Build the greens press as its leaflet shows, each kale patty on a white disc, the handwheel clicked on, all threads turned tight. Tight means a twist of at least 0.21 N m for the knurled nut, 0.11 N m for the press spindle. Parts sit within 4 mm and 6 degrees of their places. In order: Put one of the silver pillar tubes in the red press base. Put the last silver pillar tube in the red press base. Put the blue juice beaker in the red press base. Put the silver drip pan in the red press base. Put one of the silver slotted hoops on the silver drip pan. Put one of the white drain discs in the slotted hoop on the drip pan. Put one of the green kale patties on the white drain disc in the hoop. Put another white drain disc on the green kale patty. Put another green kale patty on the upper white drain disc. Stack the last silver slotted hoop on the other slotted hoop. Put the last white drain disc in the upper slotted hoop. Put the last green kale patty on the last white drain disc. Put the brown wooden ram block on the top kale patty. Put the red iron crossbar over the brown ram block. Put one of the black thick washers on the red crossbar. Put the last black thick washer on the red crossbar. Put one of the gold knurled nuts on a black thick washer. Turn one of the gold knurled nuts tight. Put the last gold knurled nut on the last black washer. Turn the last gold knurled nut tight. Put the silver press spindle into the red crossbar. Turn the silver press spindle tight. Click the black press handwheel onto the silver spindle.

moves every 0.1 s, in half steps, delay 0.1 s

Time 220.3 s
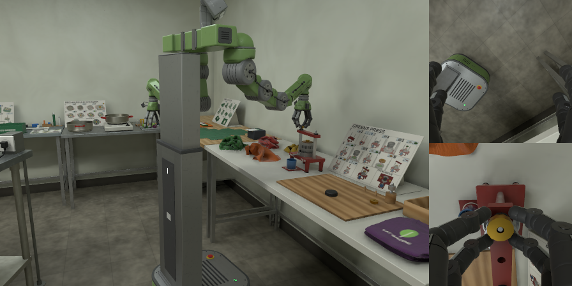C512 R632568706500600500593500537020t518482647i518518647m482518647r482482647e582528652 L405577759500600500537500593126t518574647i518426647m482426647r482574647e454541705

R499500494500388500500t500501500m500499500r500501500
R499500494500388500500
R500498496500388500500
R498498496500388500500m500499500
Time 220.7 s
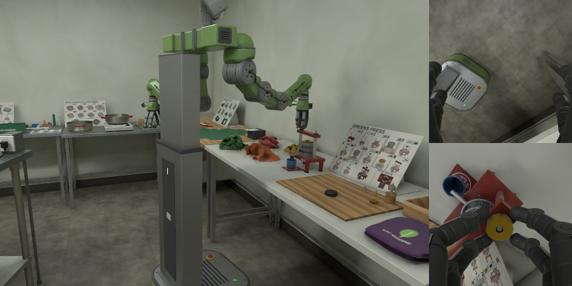C512 R633568706500600500538500592021t518482647i518518646m482519647r482482647e582528652 L405577759500600500537500593126t518574647i518426647m482426647r482574647e454541705

R498498496500390500500
R498498496500388500500
R500498496500388500500
R500498496500388500500
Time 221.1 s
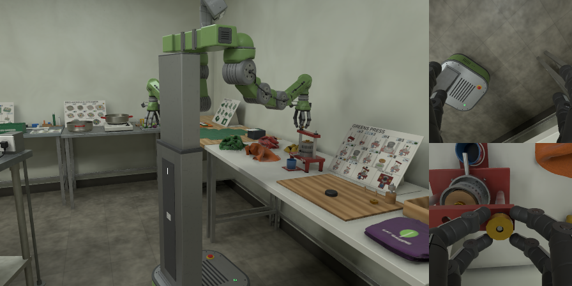C512 R632568706500600500461500592021t518482647i518518646m482518647r482482647e582527652 L405577759500600500537500593126t518574647i518426647m482426647r482574647e454541705

R500498496500388500500
R498498496500388500500
R498498498500388500500
R500500496500390500500
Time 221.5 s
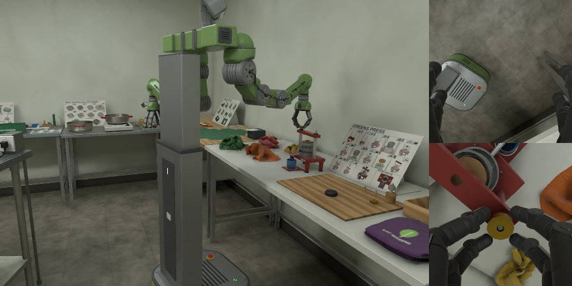C512 R633568706500600500407500537020t518482647i518518646m482518647r482482647e581525651 L405577759500600500537500593126t518574647i518426647m482426647r482574647e454541705

R500498496500388500500
R500498496500388500500
R498498496500388500500
R498498498500388500500
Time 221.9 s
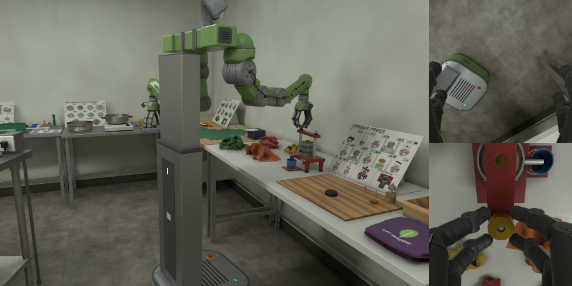C512 R633568706500600500409500460020t518482647i518518646m482518647r482482647e581523651 L405577759500600500537500593126t518574647i518426647m482426647r482574647e454541705

R500498498500388500500
R500500496500390500500
R500498496502390500500
R500498496502390500500
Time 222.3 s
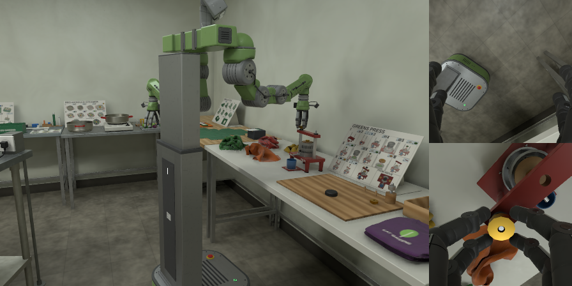C512 R633568706500600500465500406020t518482647i518518646m482518647r482482647e581520650 L405577759500600500537500593126t518574647i518426647m482426647r482574647e454541705

R500498496500388500500
R498498496500388500500
R498498498500388500500
R498498498500388500500
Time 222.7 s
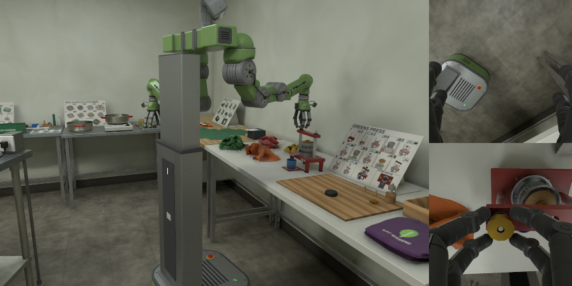C512 R633568706500600500542500409020t518482647i518518646m482518647r482482647e580516650 L405577759500600500537500593126t518574647i518426647m482426647r482574647e454541705

R500498496500390500500e500484500
R500498496502390500500
R500500496500396502500
R500498496500432500500
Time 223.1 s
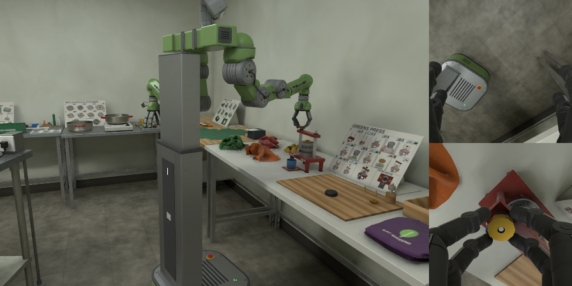C512 R633569706500600500594500466020t518482647i518518646m482518647r482482647e580513649 L405577759500600500537500593126t518574647i518426647m482426647r482574647e454541705

hold
hold
R500498498500500500500
hold
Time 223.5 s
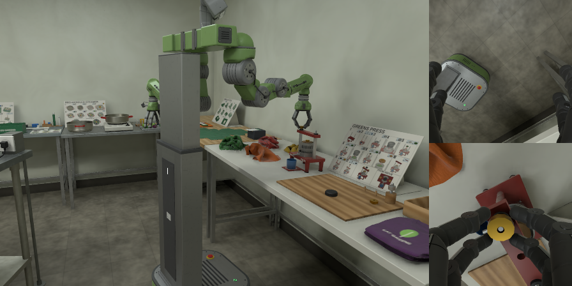C512 R633568706500600500599500486020t518482647i518518646m482518647r482482647e580511649 L405577759500600500537500593126t518574647i518426647m482426647r482574647e454541705

hold
R498498496500504500500t500503500i500498500m500497500r500504500
R499498494500508500500t500506500i500495500m500494500r500506500
R500498496502510500500r500506500
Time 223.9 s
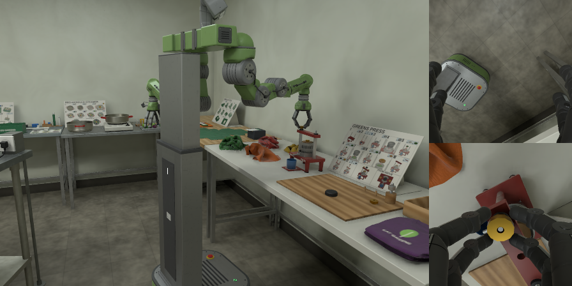C512 R633568706500600500599500484018t518483647i518518646m482517647r482484647e580511650 L405577759500600500537500593126t518574647i518426647m482426647r482574647e454541705

R500498496502518500500t500505500i500495500m500495500
R500498496500552500500t500501499i500499499m500498499r500504498
R500498496500590500500t500504498i500494498m500493497r500508497
R500500498500610500500t500508496i500490496m500489495r500512495
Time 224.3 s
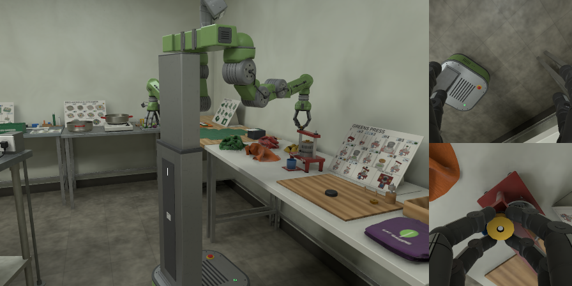C512 R633568706500600500591500459010t518487647i518513646m482513647r482488647e580512649 L405577759500600500537500593126t518574647i518426647m482426647r482574647e454541705

R500500498500614500500t500510496i500489495m500487494r500511495
R500498498500616500500t500511495i500489495m500485493r500512494
R500498498500616498500t500510496i500488495m500485494r500514494
R500496498500616498500
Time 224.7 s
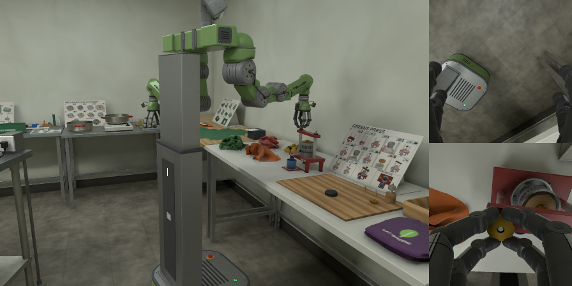C512 R632569706500600500533500406001t519492645i518509644m482509645r482493645e580517650 L405577759500600500537500593126t518574647i518426647m482426647r482574647e454541705

R500496496500616498500
R500496496500616500500
R500496498500616500500i500491496m500489495r500510495
R500496498500616500500t499504499i500493498m500492497r500508497
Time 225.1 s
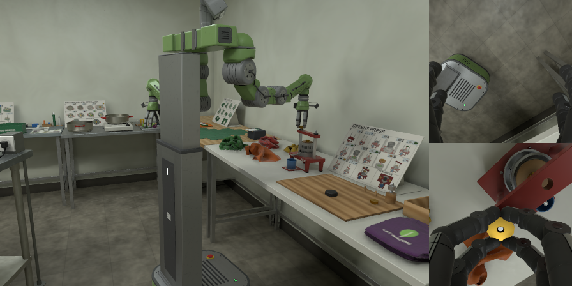C512 R633569706500600500453500412000t519493645i518508645m482508645r482493645e580521650 L405577759500600500537500593126t518574647i518426647m482426647r482574647e454541705

R500496496500616498500t499502499i500495498m500494497r500506497
R500498496500616498500t499501500i500497499m500495499r500504499
R500498496500616500500t499501500i500498499m500497499r500502499
R500498496500616500500t499500500i500499500m500498499r500501499
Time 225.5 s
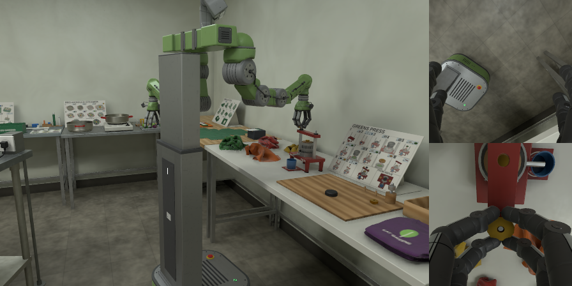C512 R633569706501600500403501474001t519492645i518509645m482509646r482493646e581524651 L405577759500600500537500593126t518574647i518426647m482426647r482574647e454541705

R500498496500616500500t499500500m500498499r500501499
R500498498500616500500i500500501m500499500r500501500
R498498498500616500500t499499500r500500501
R498498496500616500500i500501500m500499500
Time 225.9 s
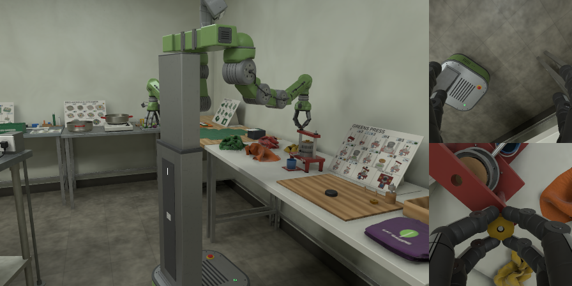C512 R633569706500600499416500554002t519491646i518509646m482509646r482492646e581526651 L405577759500600500537500593126t518574647i518426647m482426647r482574647e454541705

R500500496500616500500
R500500496500616500500r500500499
R500498496500616500500
R498500496500616500500m500500499
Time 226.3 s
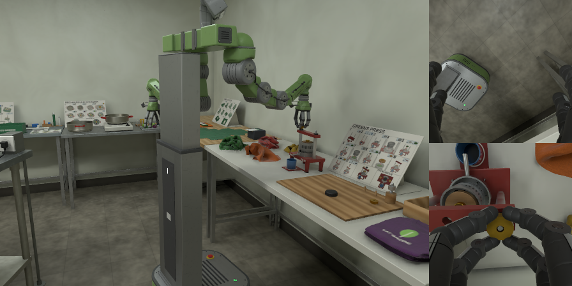C512 R633569706500600499482501598004t519490646i518510646m482509646r482492646e582527652 L405577759500600500537500593126t518574647i518426647m482426647r482574647e454541705

R498498496500614500500
R498498496500614500500m500499500
R498498496500616500500t499502499i500497499m500496499r500503499
R498498498500616498500t499504499i500494498m500493498r500506498
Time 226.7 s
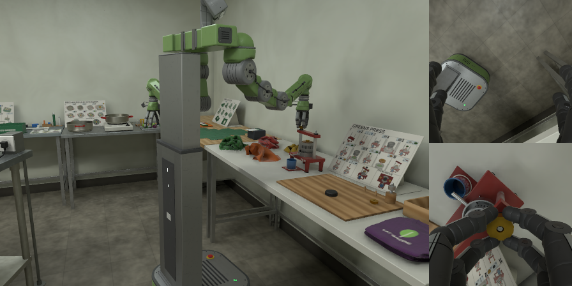C512 R633569706499600499559501581004t519490646i518510646m482510646r482491646e582528652 L406577759500600500537500593126t518574647i518426647m482426647r482574647e454541705

R498498498500616498500
R498498496500616500500i500496498m500495498r500505498
R498498496502608500500t500502499i500498499m500497499r500503499
R500498498500570500500i500499499m500498499r500502499
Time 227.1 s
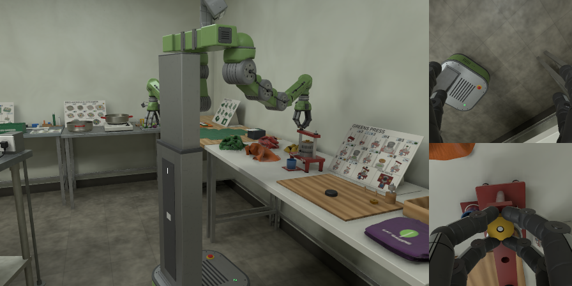C512 R633569705499600500599501512002t519491646i518509645m482509646r482492646e582528652 L405577759500600500537500593126t518574647i518426647m482426647r482574647e454541705

R498498498500530500500t499501500i500499500r500501500
Rt499500500m500499500r500501500
Ri500500501
Rm500499500r500500499
R500498498500494500500t499498500i500502500m500501500r500498500
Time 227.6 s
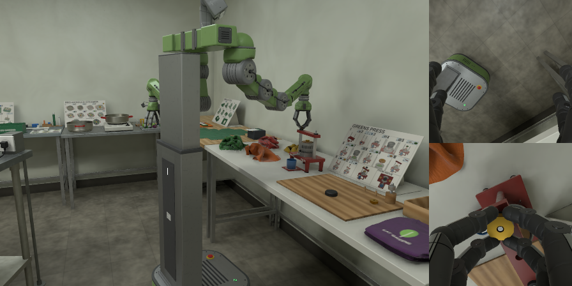C512 R633569705499600500599501489004t519491646i518510646m482509646r482491646e582528652 L405577759500600500537500593126t518574647i518426647m482426647r482574647e454541705

R500498498500490500500t499494500i500505500m500505500r500494500
R498498498500488500500t500492500i500507500m500508500r500492500
R498498498500482500500t500493501i500507501m500509501r500492501
R498500496500448500500t500495501m500507501r500493501
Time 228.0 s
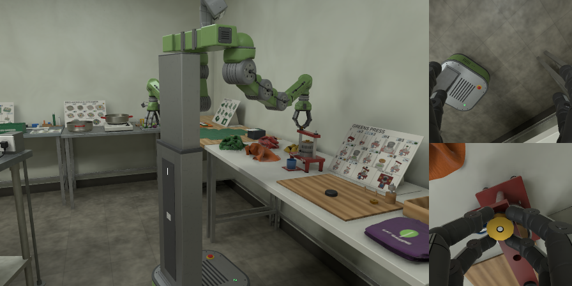C512 R633569706499600500600501496014t519484646i518515646m482514646r482486646e582528652 L405577759500600500537500593126t518574647i518426647m482426647r482574647e454541705

R500500496502410500500t500498500i500502500m500505500r500497500
R500500496502388500500m500501500
R500496496500386500500t500501500m500499500r500501500
R498498496500384500500
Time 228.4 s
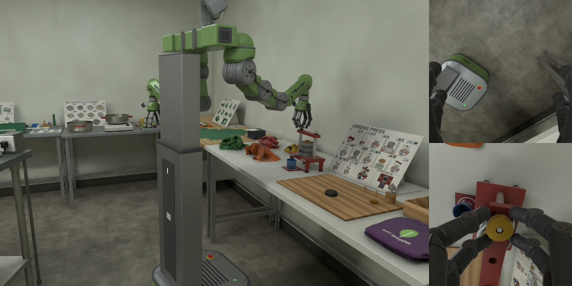C512 R633569706500600500583500555020t519482646i518518646m482519647r482482646e582528652 L405577759500600500537500593126t518574647i518426647m482426647r482574647e454541705

R498498496500384500500
R500498496500384500500
R500498496500384500500
R500498496500386500500
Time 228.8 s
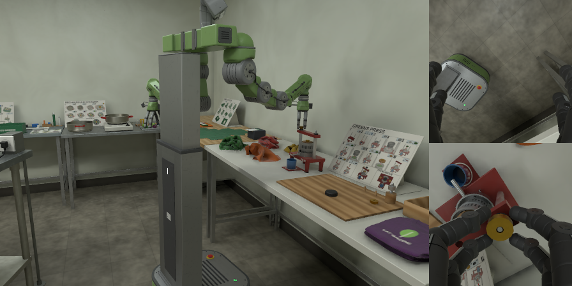C512 R633569706500600499516501599019t519482647i518518646m482518647r482482647e582528652 L405577759500600500537500593126t518574647i518426647m482426647r482574647e454541705

R498498496500386500500
R498500496500384500500
R500498496500384500500
R500498496500386500500
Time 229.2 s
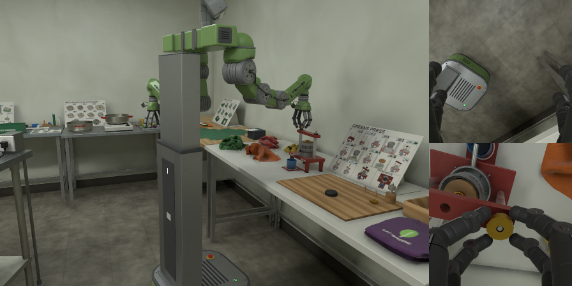C512 R633569706500600500438501579019t519483647i518518646m482518647r482482647e581526651 L405577759500600500537500593126t518574647i518426647m482426647r482574647e454541705

R500498498500384500500
R500498496500384500500
R498498496500384500500
R498498496500384500500
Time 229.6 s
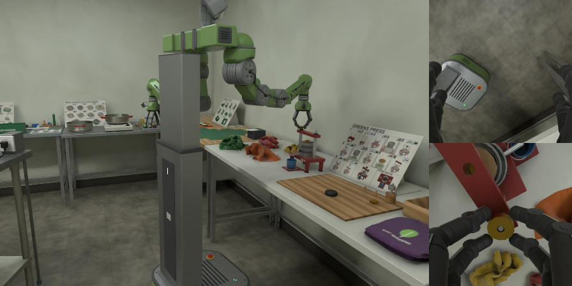C512 R633569706500600500400500509019t519483647i518518646m482518647r482482647e581525651 L405577759500600500537500593126t518574647i518426647m482426647r482574647e454541705

R498500496500384500500
R500498496500384500500
R500498498500386500500
R500498498500386500500
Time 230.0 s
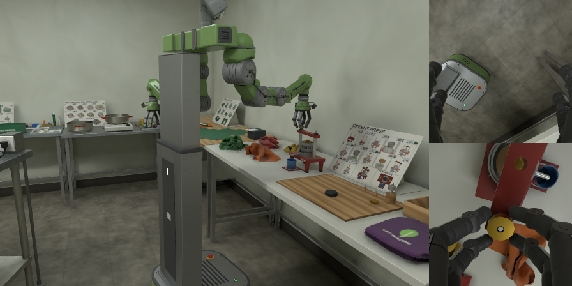C512 R633569706501600500426500433019t519483647i518518646m482518647r482482647e581522650 L405577759500600500537500593126t518574647i518426647m482426647r482574647e454541705

R500498496500384500500
R500498496500384500500
R498498496500386502500
R498498496500384502500
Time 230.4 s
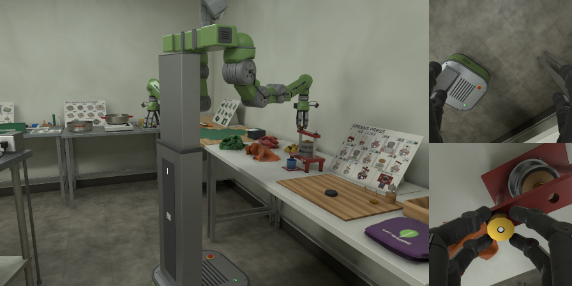C512 R633569706500600500498500400019t519483647i518518646m482518647r482482647e580519650 L405577759500600500537500593126t518574647i518426647m482426647r482574647e454541705

R500498496502384500500
R500498496502384500500
R500498496500384500500
R500498498500386500500
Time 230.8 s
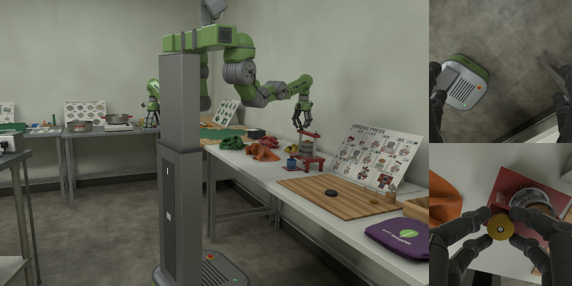C512 R633569706500600500572500431019t519483647i518518646m482518647r482482647e580515649 L405577759500600500537500593126t518574647i518426647m482426647r482574647e454541705

R500498498500394500500
R498498498500430500500
R498498496
hold
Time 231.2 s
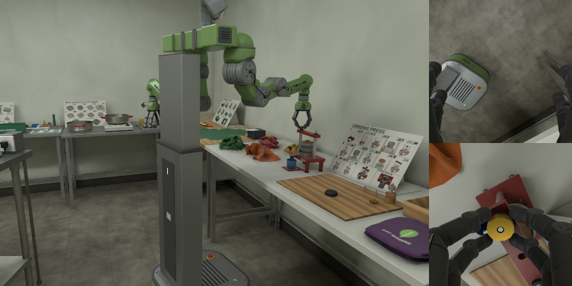C512 R632569706500600500599500485019t519483647i518518646m482518647r482482647e580510649 L405577759500600500537500593126t518574647i518426647m482426647r482574647e454541705

hold
hold
R500498496502504500500t500503500i500498500m500497500r500503500
R500498498502508500500t500505500i500496500m500494500r500505500e502508502
R500498498500510500500t500505500r500505500e504512503 Le500500502
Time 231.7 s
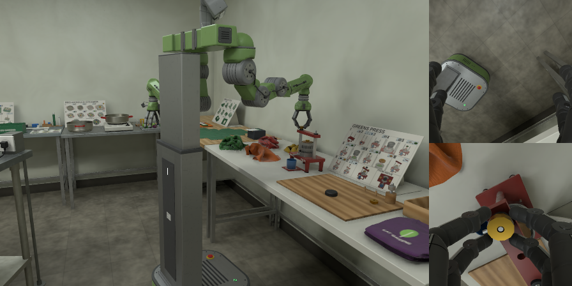C512 R633569706500600500599500485019t519483647i518518646m482517647r482483647e580511649 L405577759500600500537500593126t518574647i518426647m482426647r482574647e454541705

R500498496500516500500t500504500i500496500m500495500r500505500e504514503 Le500498500
R500498496500550500500t500501499i500499500m500498499r500502499
R500500496500590500500t500504498i500495498m500494497r500507497
R500500498500612500500t500507497i500491496m500489495r500511495
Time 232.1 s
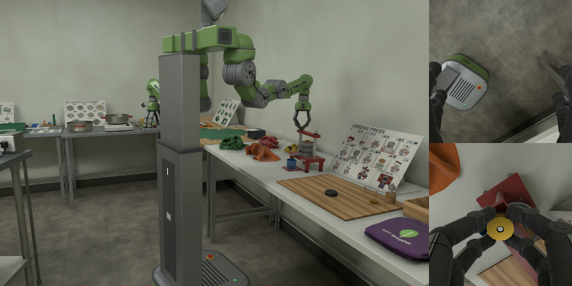C512 R633569706500600500595500468010t519488647i518514646m482512647r482487647e580513649 L405577759500600500537500593126t518574647i518426647m482426647r482574647e454541705

R498498498500616500500t500510496i500488494m500487494r500513494
R500498498500616500500t500510496i500488495m500486494r500513495
R500498498502614498500m500485494r500513495
R500496496500616498500m500485493r500512495
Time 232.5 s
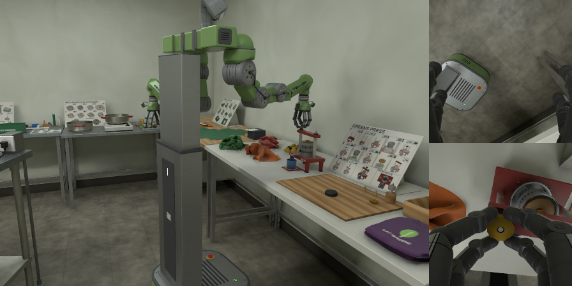C512 R633569706500600500542500409004t519490646i518511645m482511646r482490645e580518650 L405577759500600500537500593126t518574647i518426647m482426647r482574647e454541705

R500498498500616498500i500489495r500513494
R500498498500616500500
R500496498500614500500
R500498498500614498500
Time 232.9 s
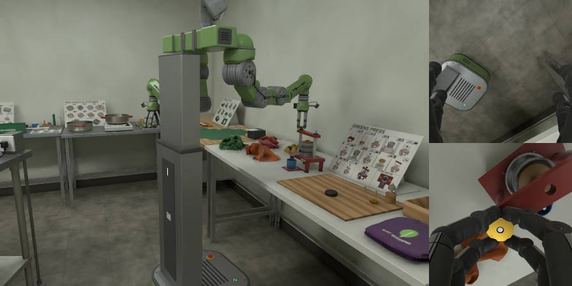C512 R633569705500600500462500407000t520493644i518509644m482511646r482490645e581522650 L405577759500600500537500593126t518574647i518426647m482426647r482574647e454541705

R500496498500616498500
R500496498500616498500
R500496498500616500500
R500496498500616500500
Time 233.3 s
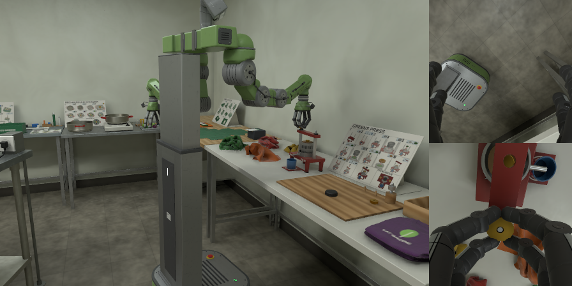C512 R632569706500600499407500464000t520494644i518509644m482510645r482491645e581525651 L405577759500600500537500593126t518574647i518426647m482426647r482574647e454541705

R500496498500616498500
R500496498500616498500
R500496498500616498500
R500496496502616500500
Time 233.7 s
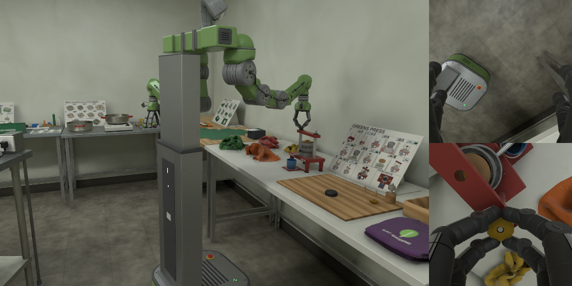C512 R633569706500600499410501544000t520493644i518508644m482508645r482492645e581527652 L405577759500600500537500593126t518574647i518426647m482426647r482574647e454541705

R500496496502616500500
R500496496500614500500
R500496496500616500500
R500496498500616500500
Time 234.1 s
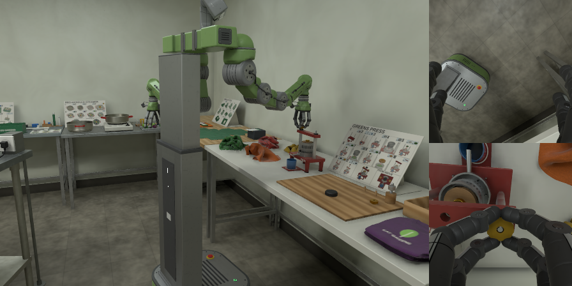C512 R633569706500600499471501596000t520494644i518508644m482508645r482492645e582528652 L405577759500600500537500593126t518574647i518426647m482426647r482574647e454541705

R500496496500616500500
R500496496500616500500
R500496496500614498500
R498496496500614498500
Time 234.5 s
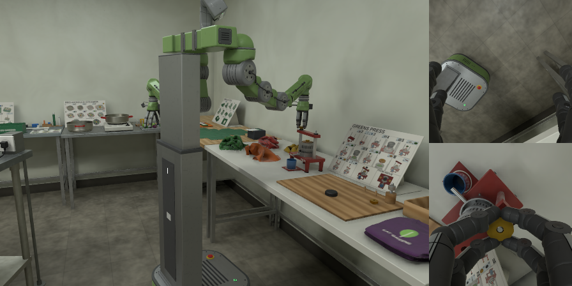C512 R633569706499600499551501586000t520493644i518508644m482508645r482492645e582528652 L405577759500600500537500593126t518574647i518426647m482426647r482574647e454541705

R498496496500616498500
R498496498502616500500
R498496498502608500500
R498496498500570500500i500492496m500489495r500511495
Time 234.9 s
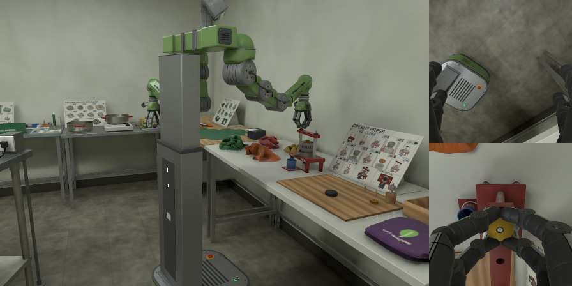C512 R633569706499600500598501522000t520493644i518508644m482508645r482492645e582529652 L405577759500600500537500593126t518574647i518426647m482426647r482574647e454541705

R498496498500528500500
hold
hold
R498496498500496500500t499504497r500510495
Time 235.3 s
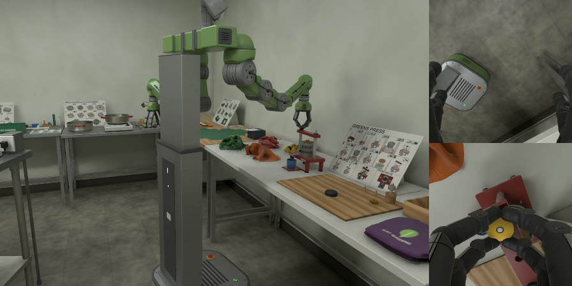C512 R633569705499600500600501490000t520494644i518508644m482508645r482492645e582529652 L405577759500600500537500593126t518574647i518426647m482426647r482574647e454541705

R498496498500492500500t499501499i500496498m500494497r500506497
R498496498500488500500t499494501i500504501m500503500r500497500
R498496498500482500500t499490503i500509503m500509502r500492502
R498496498500448500500t499489503i500510503m500510502r500491502
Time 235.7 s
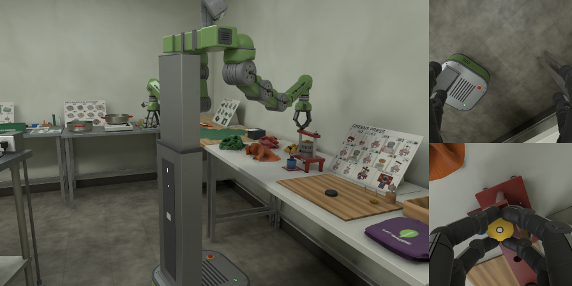C512 R633569705499600500600501494000t520492644i518508644m482509645r482491645e582529652 L405577759500600500537500593126t518574647i518426647m482426647r482574647e454541705

R498498498500408500500t499490502i500509502m500509502r500491502
R498502496500388500500t499495501i500504501
R500500496500384500500t500499500i500501500m500501500r500499500
R499498494500384502500t500502500
